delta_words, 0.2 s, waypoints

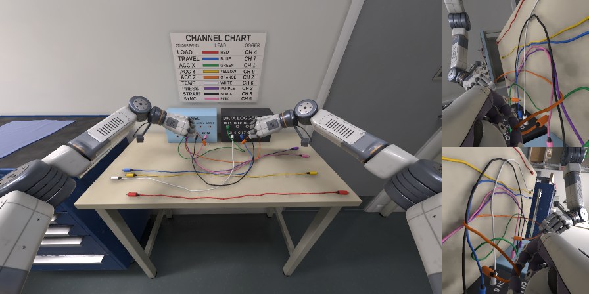R 147 318 583, -33 58 74, -89 7 -45, 0, tips 18 38 106, 20 50 107, 6 43 69, -10 40 61, -21 40 55. L -127 312 580, 41 58 70, -84 -8 54, 0, tips 18 -38 106, 20 -51 108, 7 -44 68, -10 -40 61, -21 -39 55. Base. Head 0 34. Camera 432, 0 56 83, 100 0 0

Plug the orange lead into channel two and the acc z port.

R right 10 up 13 near 26 tipnear 3 cw 8 tipleft 1t501510495i501491494m500500498r500500498l500500498 L left 10 up 16 near 29 tipnear 3 ccw 2 tipright 1t501491495i501510494m500500497r500499497l500500498 B500500500 E501501
